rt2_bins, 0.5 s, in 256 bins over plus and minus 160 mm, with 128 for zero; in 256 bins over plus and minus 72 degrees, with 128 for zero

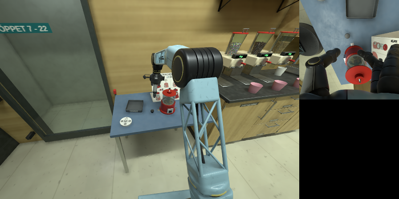R 798 76 221, 2 4 -100, 98 -18 1, 51, tips 0 -38 176, 30 121 161, 0 36 178, -30 124 157. Base. Head -6 35. Camera 27 195 703, 81 -8 -58, -10 -100 0

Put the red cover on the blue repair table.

0 136 88 163 136 125 94 170 128 128 128 128 128 128 128 128 128 128 128 128 128 128 128 128 128
